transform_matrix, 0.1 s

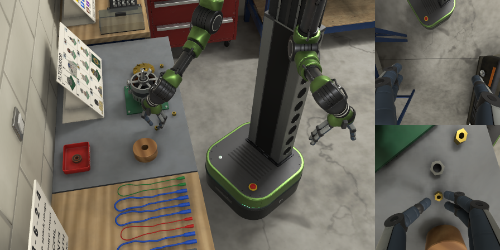R 546 -159 35, -2 5 -100, -53 85 5, 24, tips 0 -21 145, 12 20 147, -12 20 147. L 198 481 256, 0 0 -100, -81 59 0, 126, tips 0 75 145, 12 -74 147, -12 -74 147. Base. Camera 1175 893 1439, -40 -52 -76, -77 63 -3
right matrix: -0.847 -0.531 -0.024 0.546 -0.531 0.846 0.045 -0.159 -0.003 0.051 -0.999 0.035; gripper: 0.024; thumb: 0.000 -0.021 0.145; index: 0.012 0.020 0.147; middle: -0.012 0.020 0.147
left matrix: -0.589 -0.808 0.001 0.198 -0.808 0.589 -0.002 0.481 0.001 -0.002 -1.000 0.256; gripper: 0.126; thumb: 0.000 0.075 0.145; index: 0.012 -0.074 0.147; middle: -0.012 -0.074 0.147
base: 0.000 0.000 0.000

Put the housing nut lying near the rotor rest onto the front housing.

right matrix: -0.847 -0.531 -0.025 0.545 -0.532 0.846 0.045 -0.159 -0.003 0.051 -0.999 0.030; thumb: 0.000 -0.021 0.146
left matrix: -0.589 -0.808 0.001 0.198 -0.808 0.589 -0.001 0.481 0.001 -0.001 -1.000 0.256
